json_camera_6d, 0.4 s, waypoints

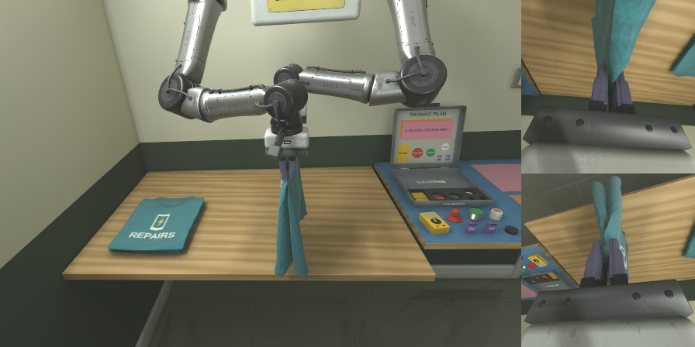R 64 -4 719, 6 89 46, -99 0 14, 7. L 92 -111 926, 7 88 46, -99 0 14, 7. Base. Camera 1497, -6 -89 -46
{"right": {"position": [0.064, -0.004, 0.719], "rotation": [-0.122, 0.462, -0.878, -0.991, -0.002, 0.137], "gripper": 0.007}, "left": {"position": [0.092, -0.111, 0.926], "rotation": [-0.120, 0.469, -0.875, -0.991, 0.002, 0.137], "gripper": 0.007}, "base": [0.000, 0.000, 0.000]}

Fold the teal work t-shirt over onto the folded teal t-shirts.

{"right": {"position": [0.025, 0.012, 0.679], "rotation": [-0.161, 0.462, -0.872, -0.985, -0.021, 0.171], "gripper": 0.004}, "left": {"position": [0.062, -0.095, 0.884], "rotation": [-0.157, 0.469, -0.869, -0.986, -0.023, 0.166], "gripper": 0.004}, "base": [0.000, 0.000, 0.000]}
